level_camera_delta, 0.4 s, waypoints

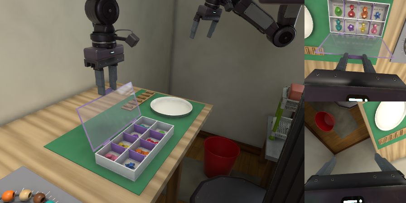R 226 103 949, -18 97 19, -79 -2 -61, 110. L -124 216 547, 0 100 0, -48 0 -87, 40. Camera 1169, 1 42 91, 100 -3 0

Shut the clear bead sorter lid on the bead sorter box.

R501500500500500500500 L551492471500500500497
